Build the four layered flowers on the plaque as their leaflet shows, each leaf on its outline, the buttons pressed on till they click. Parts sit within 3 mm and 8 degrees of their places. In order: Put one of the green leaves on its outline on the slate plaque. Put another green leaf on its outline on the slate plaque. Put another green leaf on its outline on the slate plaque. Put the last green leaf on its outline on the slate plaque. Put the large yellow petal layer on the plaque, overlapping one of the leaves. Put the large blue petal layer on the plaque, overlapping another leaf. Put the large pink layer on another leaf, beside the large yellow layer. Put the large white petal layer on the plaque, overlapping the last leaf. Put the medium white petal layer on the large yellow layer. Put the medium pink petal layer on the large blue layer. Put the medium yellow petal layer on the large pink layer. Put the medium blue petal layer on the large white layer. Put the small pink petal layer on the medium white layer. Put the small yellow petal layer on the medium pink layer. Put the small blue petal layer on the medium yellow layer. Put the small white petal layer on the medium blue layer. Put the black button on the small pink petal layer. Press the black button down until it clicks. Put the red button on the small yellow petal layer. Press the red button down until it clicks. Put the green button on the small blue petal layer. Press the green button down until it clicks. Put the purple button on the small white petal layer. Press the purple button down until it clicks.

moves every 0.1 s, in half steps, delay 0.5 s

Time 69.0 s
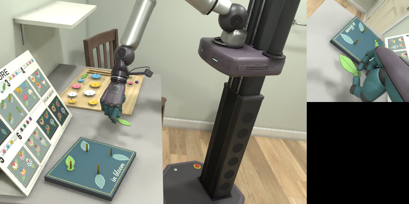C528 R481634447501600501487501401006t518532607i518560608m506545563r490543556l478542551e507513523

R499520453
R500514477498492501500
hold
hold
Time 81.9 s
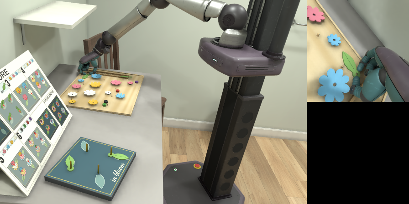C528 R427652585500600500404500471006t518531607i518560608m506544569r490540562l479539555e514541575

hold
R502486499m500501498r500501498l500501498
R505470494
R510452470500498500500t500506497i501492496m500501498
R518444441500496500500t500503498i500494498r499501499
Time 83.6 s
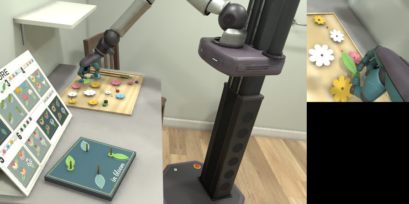C528 R437642546500600500408500461006t518531607i518560608m506544565r490542557l478542552e515521570

R539490353500486500500
R540490354500486500500e479494438
R540490354500486500500e478498434
R539488355500486500500
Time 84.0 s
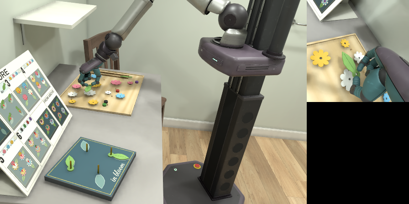C528 R442640523500600500411500454006t518532607i518560609m506544564r490542557l478542552e513518564

R539490355499484498500
R539488355499484498500
R540488354500486500500
R540484354500486500500
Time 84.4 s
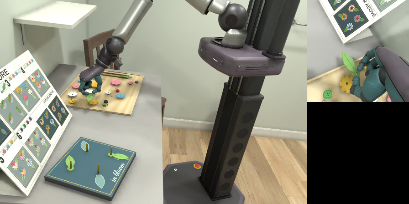C528 R449639497500600500416500447006t518532607i518560608m506544565r490542558l479541552e509517555

R539480355498486501500e498486388
R537476357498486501500e506482382
R537480357500486500500e511486376
R539486355500486500500e519490366
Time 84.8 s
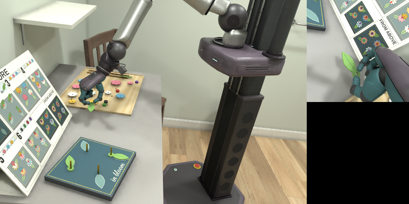C528 R455637474501600500420501440006t518532607i518560608m506544565r490542558l479541552e506516540

R539494355500488500500
R540498357500488500500
R538498361500488500500
R535498368500488500500
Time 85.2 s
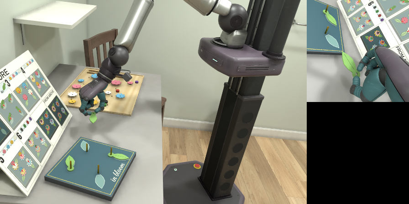C528 R459634455501600500424500435006t518532607i518560608m506544565r490542558l479541552e506513522

R534496366498490501500
R533496362498490501500
R534500366498490501500i501494497
R532508380500490503500t500504498m500500499r500500499
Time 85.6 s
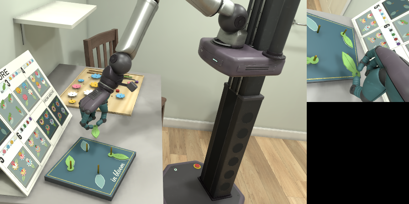C528 R466634430502600500429501429006t518532607i518560608m506544565r490542558l479541552e512512499

R527514409500492503500i501493497l500501499
R517518442t500502498i501495497
R510516470l500500501
R506512488m500500501
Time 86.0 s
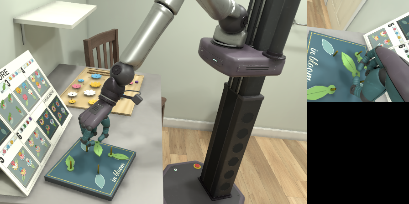C528 R471635409502600500433501425006t518532607i518560608m506544565r490542558l479541552e532515468

Rr500500501
hold
hold
hold
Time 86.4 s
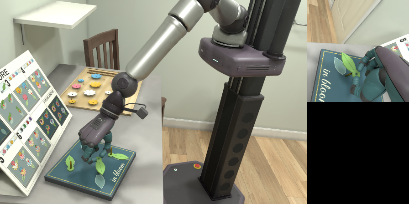C528 R474637399501600500435501424006t518532607i518560608m506544564r490542557l478542551e539523458

hold
hold
R499498506
R500498507
hold
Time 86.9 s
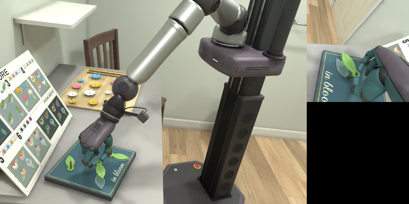C528 R474638399501600500435500424006t518532607i518560608m506544565r490542558l478541553e540524458

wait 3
R501500504498500497500
R501502504494500495500
R499504506490500493500
R499504506487500492500
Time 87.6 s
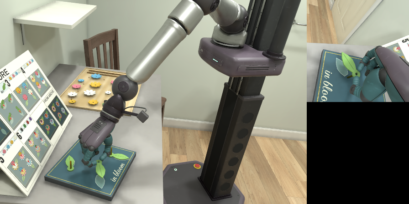C528 R474638399501600500435500424006t518532607i518560608m506544565r490542558l478541553e539523459

R498504504488500494500
R500506503
R501510502
R501512502
R501514504
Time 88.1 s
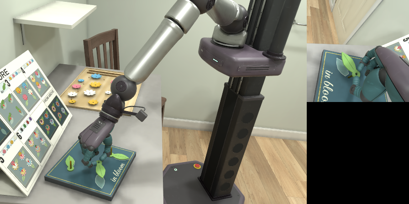C528 R474639399504600496435499424006t518532607i518560608m506544565r490542558l478541553e534523462

R501514504
R501514504
R501514502
R501514502
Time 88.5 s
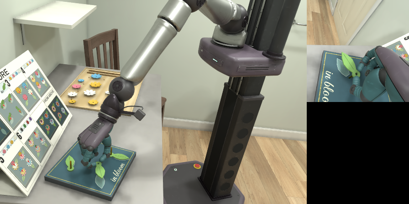C528 R473641399505600493436498424006t518532607i518560608m506544565r490542558l478541553e530524466

R501514502
R502514503
R501514504e501516494
R501512504e502514493
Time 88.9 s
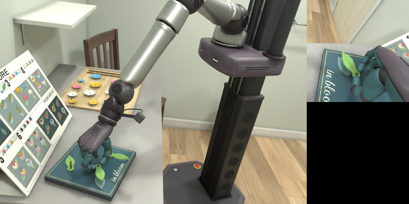C528 R473643399505600493435498424006t518531607i518560608m506544565r490542558l478541553e528526466

R502512503e502514493
R501512502e496516498
R501514502t500502499i501495498
R501512504t500501499i500498499
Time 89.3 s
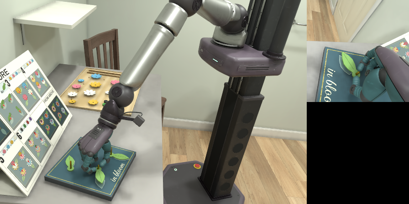C528 R473646399506600493435498424006t518531607i518560608m506544565r490542558l478541553e528528466

Rt500499500i500501500
R502498503t500497500i500503500
Rt500495502i500505500
Rt499494501i499508500m500499503r500500502l500500502
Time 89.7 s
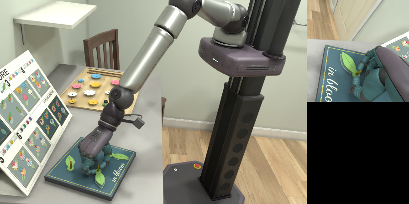C528 R473648399505600493436498424006t518531607i518560608m506544565r490542558l478541553e527530466

Rt499497501i499505500m500499505r500499505l501498503
Rt499498499m500500506r500500504l500499502
Rm500500506r500500503l500500502
Rt500500499r500500502l500500502
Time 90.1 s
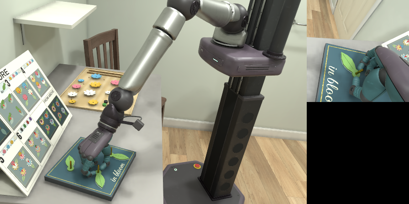C528 R473649399505600493435498424011t518528608i518563608m506544565r490542558l478541553e527531467

Rt500501499r500500502
Rm500500501l500500502
Rr500499501
Rr500499501l501500502
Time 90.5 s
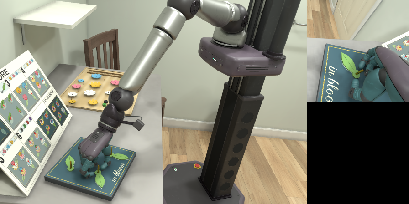C528 R473648399505600493435498424015t517525607i517567608m506543572r490542563l478540556e527530467

R502488503
R502476503r500499501
R501454504l500499501
R500430507
R494418525
R486420551
R476438584e477434555
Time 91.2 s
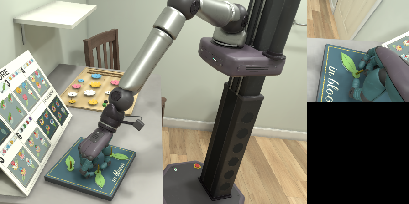C528 R473648399505600493435498424014t517527606i517567608m506543574r490541565l479540559e527529466

R465458612
R461476627
R457488635
R459494629e450478590
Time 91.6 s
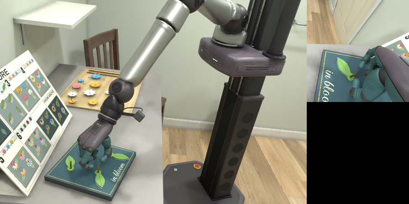C528 R473636401505600492435498424014t517527606i517567608m506543574r490540566l478539560e529520468

R464496615e464484572
R473498591e477490550
R482500569e485494536
R488498544e491498522
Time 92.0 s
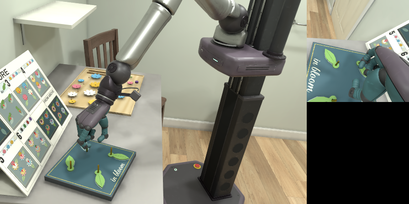C528 R466631419505600492435498424014t517527606i517567608m506543574r490540566l478539560e521512482

Re496500511
hold
hold
hold
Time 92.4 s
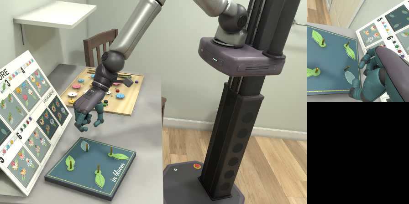C528 R461631433505600492435498424014t517527606i517567608m506543574r490540566l478539560e516509493

B500501500
B503507500
B507519500
B511532500
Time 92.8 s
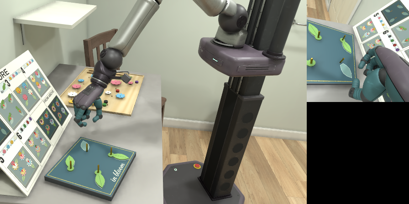C528 R460631437505600492435498424014t517527606i517567608m506543574r490540566l478539560e515509494

B515544500
B518552500
B521559500
B522562500
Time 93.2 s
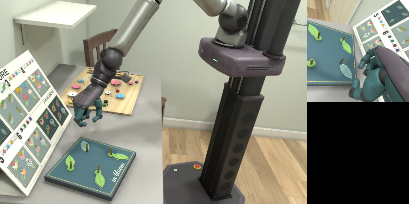C528 R460631433505600492435497424014t517527606i517567608m506543574r490540566l478539560e515509491

B522562499
B521559499
B519554500
B516546500
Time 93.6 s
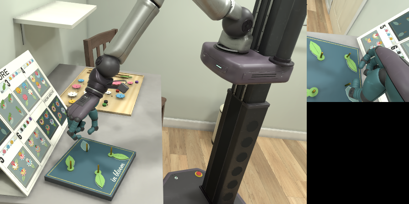C528 R460631409505600492435498424014t517527606i517567608m506543574r490540566l478539560e515509469

B512536500
B508524500
hold
hold
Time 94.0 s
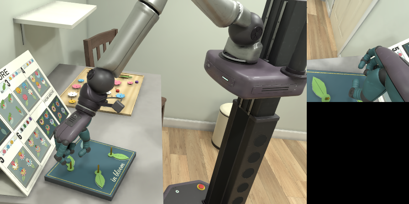C528 R459631386505600493435498424014t517527606i517567608m506543574r490540566l478539560e514509443

hold
hold
hold
hold
